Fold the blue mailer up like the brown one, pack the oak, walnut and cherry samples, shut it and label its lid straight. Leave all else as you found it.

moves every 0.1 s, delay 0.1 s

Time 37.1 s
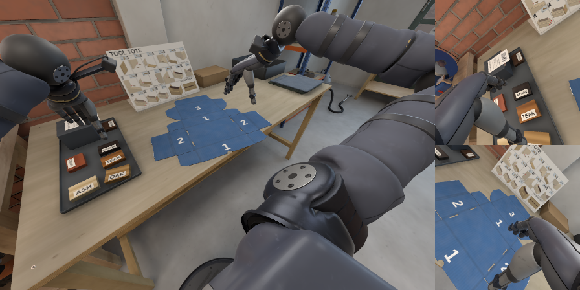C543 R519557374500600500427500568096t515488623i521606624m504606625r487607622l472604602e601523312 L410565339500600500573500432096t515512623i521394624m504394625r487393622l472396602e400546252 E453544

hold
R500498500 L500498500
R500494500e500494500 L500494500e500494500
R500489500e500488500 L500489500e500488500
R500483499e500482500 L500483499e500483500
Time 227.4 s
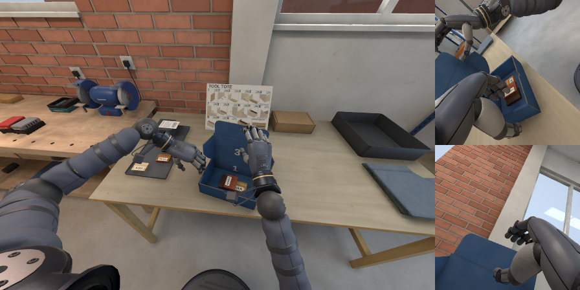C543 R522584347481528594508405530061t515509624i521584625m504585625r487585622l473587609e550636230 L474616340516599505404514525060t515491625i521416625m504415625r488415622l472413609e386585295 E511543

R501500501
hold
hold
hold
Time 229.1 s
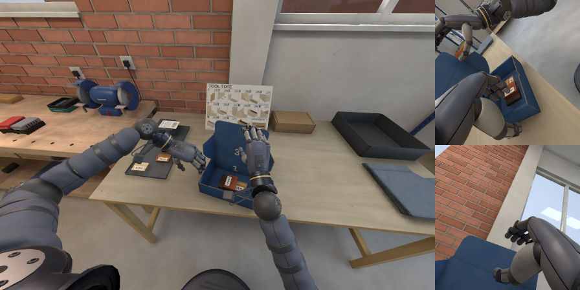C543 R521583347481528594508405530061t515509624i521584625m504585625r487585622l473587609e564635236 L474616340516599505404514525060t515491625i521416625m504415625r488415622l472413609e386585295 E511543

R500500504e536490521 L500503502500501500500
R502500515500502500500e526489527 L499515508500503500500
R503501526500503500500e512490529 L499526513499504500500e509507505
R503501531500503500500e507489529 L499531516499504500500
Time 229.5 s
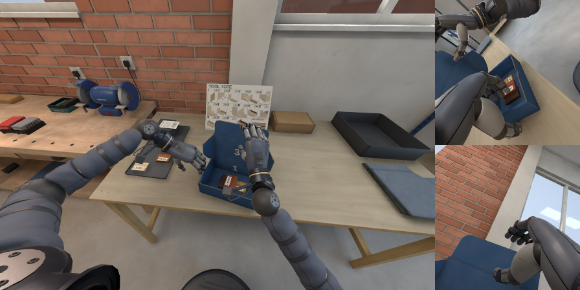C543 R522584353484527595509405529061t515509624i521584625m504585625r487585622l473587609e575631246 L473622343516599504405514528060t515491625i521416625m504415625r488415622l472413609e388587297 E511543

R502503529499503500500e504490525 L499528514500504500500
R502509523500503500500e503492518 L499522507
R502512516500502500500e503495511 L500515501
R501508508e503497506 L500513499
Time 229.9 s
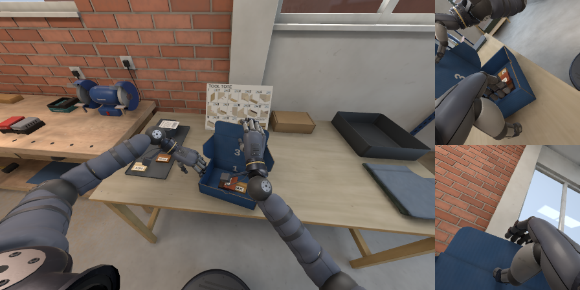C543 R523587363487528595510405529061t515509624i521584625m504585625r487585622l473587609e577628254 L473632346516599503406515531060t515491625i521416625m504415625r488415622l472413609e391591297 E511543

R500504501 L500511500
R499506497
R498510495501500500500 L500507500
R497511493506500498500 Li500501501
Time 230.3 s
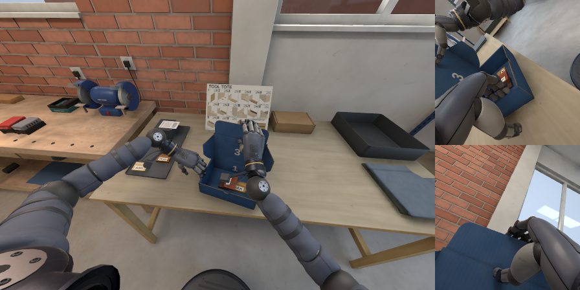C543 R523589363488527596510404528062t515509624i521587625m504585625r487585622l473590609e577629254 L474633347518598504406516531061t515491625i521415625m504415625r488415622l472413609e392592298 E511543

R497512492510500497500l499497501
R497512493514500496500i500496501
R497511493515500495500i500494501r500499500l498494502 L500507501
R497512492514500495500t500501501i500492501l498491502
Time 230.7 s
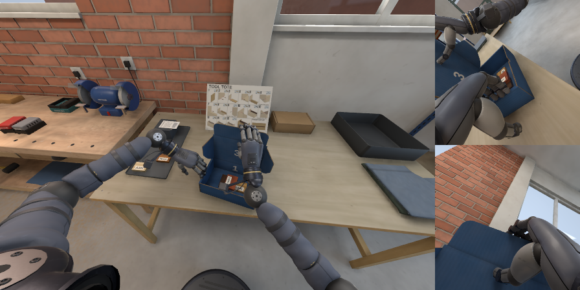C543 R522590359490508599502400509064t515509624i521590625m504585625r487585622l473593608e578629251 L474633347518598504406516531060t515491625i520415625m504416625r488415622l472413609e392592298 E511543

R496512492512499497500t500503500i500497500r500496500l499493502
R496513492507499498500t500508500i500496500m500498500l500495502
R496514491t500512499i500493500m500497500l500494502 Li501502501
R497515491499500501500t500498500i500493500m500500501r500502500l500493502
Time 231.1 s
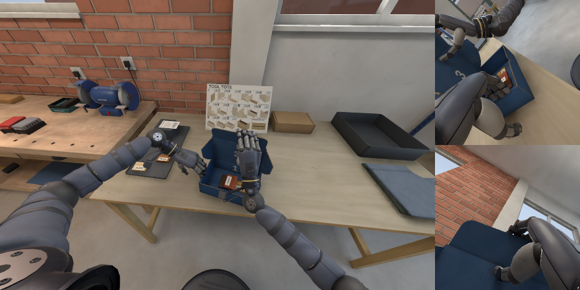C543 R520591354489497599498400496057t515515624i521591625m504584625r487583622l473595607e582628251 L474633347518598504406516531060t515491625i521415625m504416625r488415622l472413609e392592298 E511543

R497517492497500502500i500492500l499493502
R499519494495499503500i500490500m500501500r500503500l499491503
R501519494495499503500i500488500
R503520494495500503500i500486500l498488503 Li501502500
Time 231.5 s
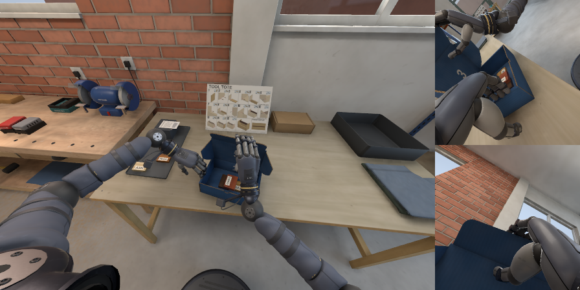C543 R519595349489501599499400500062t515510624i521590625m504584625r488586622l474593607e582630246 L474633347519598504406516531060t515491625i521415626m504416625r488415622l472413609e392592298 E511543

R503516494494500504500i500487500r500499500l498488503
R502513493491499505500i499490500l497490502
R500513494488500505500
R500513496486500506500i499494500
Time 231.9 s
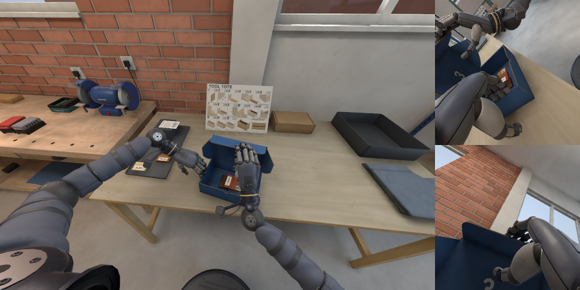C543 R518601345489512599504401512058t515510624i521581625m504584625r488585622l472582610e579632239 L474633347519598503406517531060t515491625i521415626m504416625r488415622l472413609e392592298 E511543

R500514497487500506500i499495500l498498500 Li501503500
R501515499489500505500i499496500l498499500
R501516500490500504500i499498500l498500500
R502516501490500503500i499500500l499499500 Li500503500
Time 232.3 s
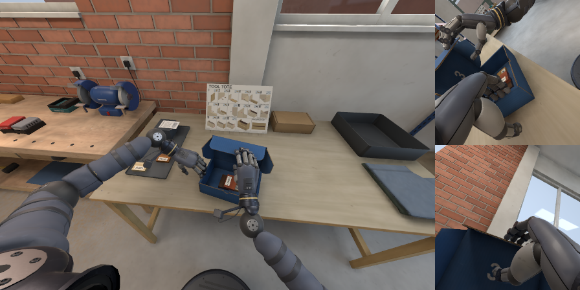C543 R518607344487527595510405528057t515510624i521579625m504584625r488586622l471583610e575634233 L474633347518598503406517531060t515491625i522415625m504416625r488415622l472413609e392592298 E511543

R502511501493500502500i500501500l499500500
R501498500500500501500i500504500r500497500
R500485500506501499500i501505500r499495500l500502500
R501477503509501497500l499502500
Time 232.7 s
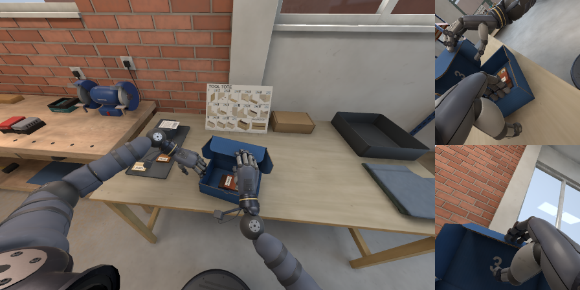C543 R518606343488528595510405529059t515510624i520582625m504585625r488586622l471584610e574634232 L474633347518598503406516531060t515491625i521416625m504416625r488415622l472413609e392592298 E511543

R501476503510500497500l500501500
R499477497509500497500r500497499l501502500
R503482489505499498500t500502500i500499500r500497500l502499500 L497501501500499502500r500503500l500503500
R520489482500495498500t500508500i500496500m500498500r500498500 L489484502500496501500t500492500i499505500m500502500
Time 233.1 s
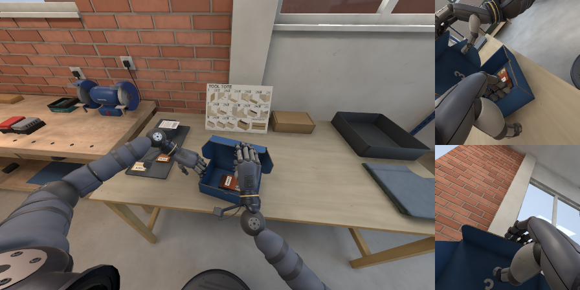C543 R518596341488517598506402518060t515510624i521584625m504584625r487583621l472586610e577633234 L473633347518598503406516531060t515491625i522415625m504416625r488416622l472414609e391592297 E511543

R536497479497491497500t501515499i500492500m500496500r500499500 L482468505500491499500t501481498i499511499m500505499
R539501480494487495500t501520497i500489499m500494499 L481463508499487497500t502471495i499515499m500509499
R535503484492485495500t500496500i500501500m500499500 L483469511498485496500t500504500i500498500m500501500
R531504488491484494500 L486475516497483495500
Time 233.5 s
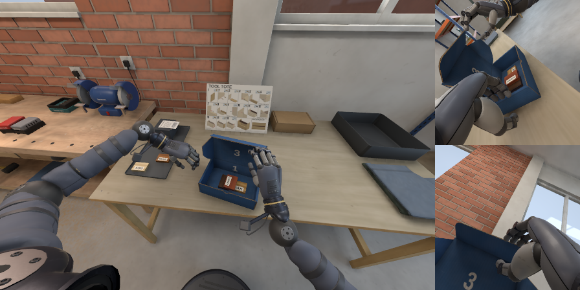C543 R532596333473526593496403526037t516526623i521575625m504580625r487581621l473584610e600624225 L466619350521598505403520514029t516470622i521428625m504422624r488418622l472416609e384585294 E511543

R529505491491485494500e552458489 L490479519497483494500
R528504493490486494500 L497481521497483494500
R529503495489487493500 L503482522498483494500
R528502497488488492500 L509483524498483494500
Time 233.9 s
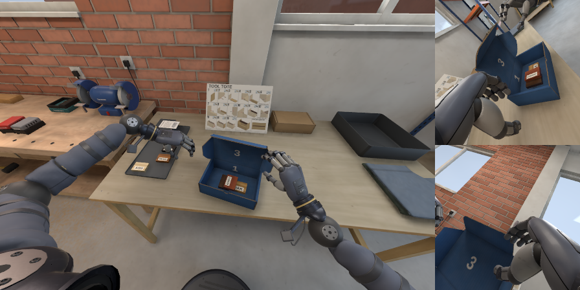C543 R544598329457542580480409537054t515513624i521581625m504582625r487581621l473584610e620606220 L464611359528596507405529488053t515488624i521419625m504419625r488418622l472416609e383583292 E511543

R527503499487489491500 L512485526498484494500
R525502502487491491500 L515487528498484494500
R521501504487493491500 L516489525498485495500
R515500504490496493500 L516491517499489496500
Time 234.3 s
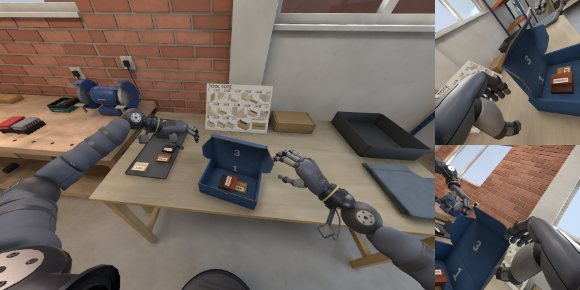C543 R554600329454562563463422550054t515513624i521581625m504582625r487581621l473584610e631586222 L470605370534593511413536465054t515488624i521419625m504419625r488418622l472416609e387584297 E511543

R511500504492499495500 L515495509499493498500
R508500503494500496500 L515496506499494498500e505498507
R508499504494500496500 L515496506500495498500
R508500504494500497500 L514497506500495498500
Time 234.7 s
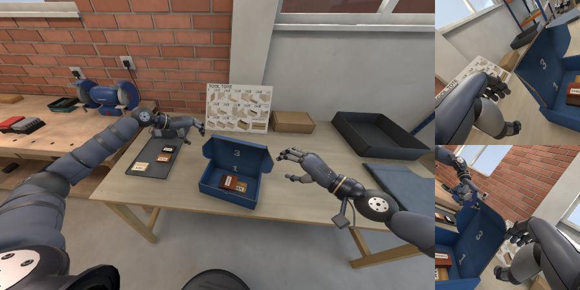C543 R559600330458571556457430557054t515513624i521581625m504582625r487581621l473584610e636570227 L477602374536592513418538457054t515488624i521419625m504419625r488418622l472416609e390584300 E511543

R506499504495500497500 L514498504
R504500504495501498500 L513499501
R505500504496502498500 L512500499
R504501504496502498500 L513501498
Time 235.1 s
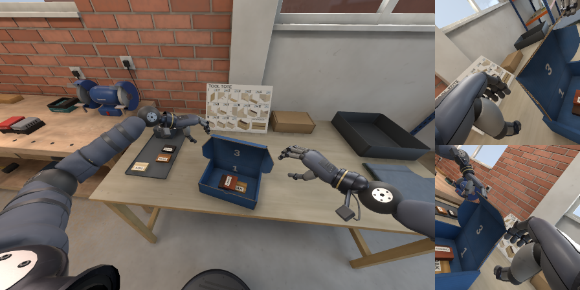C543 R561600332461576551456436563054t515513624i521581625m504582625r487581621l473584610e637559231 L483602375537592514420539455054t515488624i521419625m504419625r488418622l472416609e392585302 E511543

R504501504496502498500 L513501498500499500500
R505500504496502498500 L513501498
R504500504496501498500 L513501498
R504500504496502498500 L512500498
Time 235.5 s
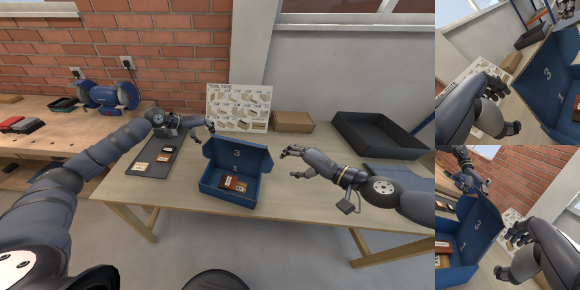C543 R563600333464580548457440568054t515513624i521581625m504582625r487581621l473584610e637551235 L489602374537592514420539454054t515488624i521419625m504419625r488418622l472416609e395586304 E511543

R504501508494504497500 L508500498
R505501513491508496500
R504501519489510495500e483451534
R497501525488511494500e476454542
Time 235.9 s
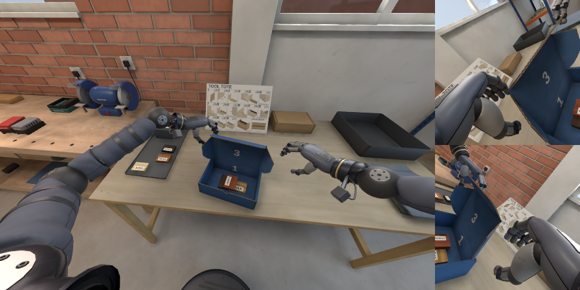C543 R566601338472587541461451578054t515513624i521581625m504582625r487581621l473584610e633535245 L491602374536592514420539454054t515488624i521419625m504419625r488418622l472416609e396586305 E511543

R484502529490510495500e471465549
R468503530494506497500e472484550
R464504525497503499500e479501541
R478502513
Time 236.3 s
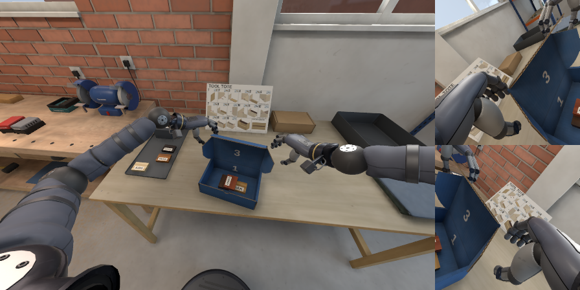C543 R556602350481592533467462586054t515513624i521581625m504582625r487581621l473584610e622527264 L491602373537592514420539454054t515488624i521419625m504419625r488418622l472416609e396586305 E511543

hold
L501499499
hold
hold
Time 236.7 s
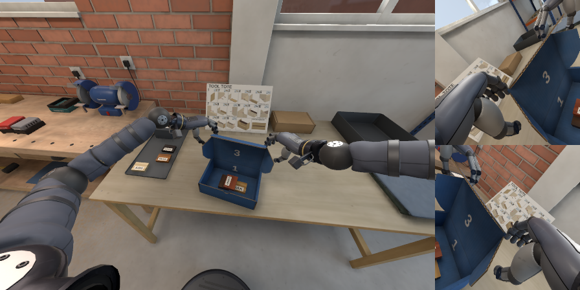C543 R554602351481592534467462586054t515513624i521581625m504582625r487581621l473584610e621527266 L490602374536592514420539454054t515488624i521419625m504419625r488418622l472416609e396586305 E511543

hold
R500500501 L500501501
hold
hold
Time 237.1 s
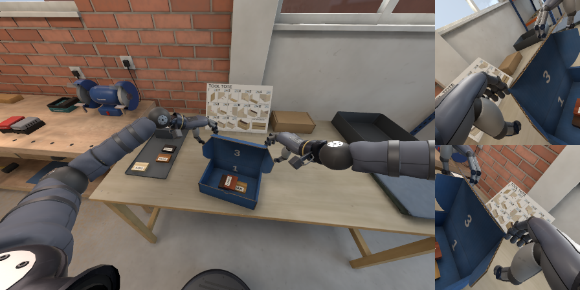C543 R554602351481592534467462586054t515513624i521581625m504582625r487581621l473584610e621528266 L491603374537592514420539454054t515488624i521419625m504419625r488418622l472416609e396586305 E511543

hold
hold
R492501501 L506500496
R485501502501500500500e499509508 L513500493500501499500
R482500502501499501500e499514509 L516500491
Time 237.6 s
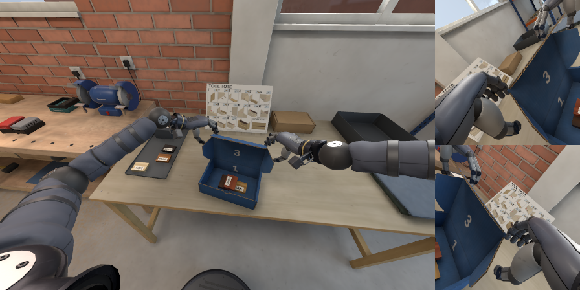C543 R552603352481592534467461586054t515513624i521581625m504582625r487581621l473584610e621529268 L493603373537592514420539454054t515488624i521419625m504419625r488418622l472416609e397587306 E511543

R483500503e499512508 L516500491
R483500503 L516500491500501499500
R483501500502500501500 L514501490500502498500
R485503491505497504500 L505504484501504494500t502498500
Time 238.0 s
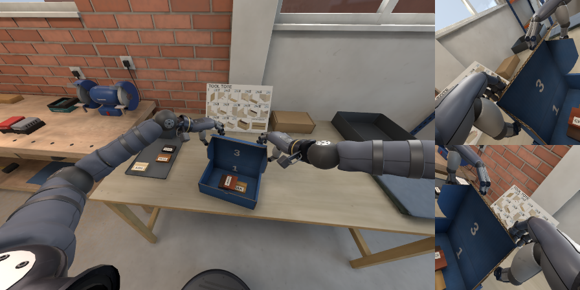C543 R545602353480592535467460586056t514510624i521581625m504582625r487581621l473584610e619533272 L499603369538591513420540455055t513489624i521419625m504419625r488418622l472416609e399588307 E511543

R490506481508493507500t502503501 L496507478502507490500
R494509476510490509500 L491510477502509487500t504497500
R495511477511488510500t503503501 L491511479502511486500
R495512480510487510500 L491512482502512487500t504497500
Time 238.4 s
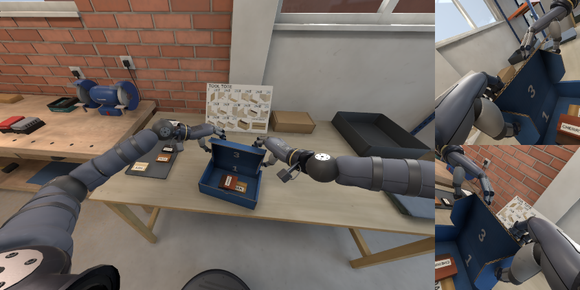C543 R540605346467584542463447576055t513512625i521581625m504582625r487581621l473584610e628552263 L498605361553584511423553465055t514489624i521419625m504419625r488418622l472416609e394594298 E511543

R495513482509487509500t503502500 L492514484502513488500
R496513484508488507500t503502500 L494513487501513490500
R496513487506489505500i500499500 L495512489501511493500i500501501
R497512489505489504500t503502500 L496511490502511494500e507511495
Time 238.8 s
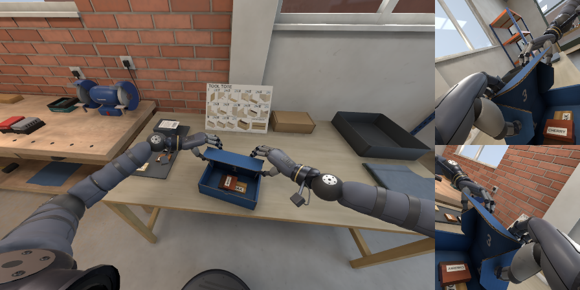C543 R537609339450574544457434561055t514513625i521582625m504582625r487581621l473584610e631574251 L495610354567574502427566481054t516488624i521418625m504419625r488418622l472416609e395603291 E511543

R497514489505488503500 L496513490502512494500i500502501
R497517489506486503500 L496515490502514494500
R498516489505485501500i500498500 L496515490503515497500t500498501i501503500
R499514491503486496500 L497513492504515501500
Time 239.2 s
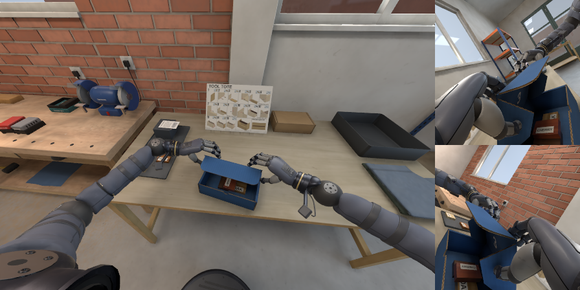C543 R536615334439569539449428547054t516513625i521582625m504582625r487581621l473584610e626594242 L494615349572569491431572496054t516488624i521418626m504419625r488418622l472416609e400607291 E511543

R498510494500487492500 L497509494506514507500i501503499
R498508495498487488500t501501499 L498507495507512511500
R498506495497489486500 L498506496506510513500t499498499i500501499r500504500l500503500
R498506494495493485500t500502499i500497500 L498506495506507515500t499494499i500502500m500501500r500505500l500505500
